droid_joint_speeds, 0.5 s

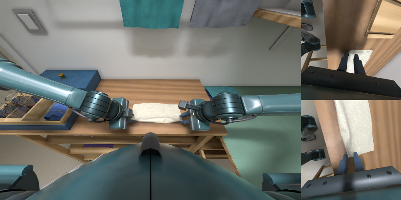R joints 94 61 -110 143 -124 61 -3, 349 -149 28, 36 26 -90, 93 0 37, 18. L joints 107 41 -123 139 -125 56 17, 354 90 29, 36 -26 -90, 93 0 38, 18. Torso joints 319. Base. Head 0 48. Camera 108 0 426, 67 0 -74, 0 -100 0

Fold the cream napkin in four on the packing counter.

[0.14, 0.26, 0.06, 0.00, 0.30, -0.01, -0.34, 0.83, 0.19, 0.22, 0.00, 0.07, 0.24, -0.03, -0.26, 0.83, 0.000, 0.000, 0.000, 0.000, 0.00, 0.00]
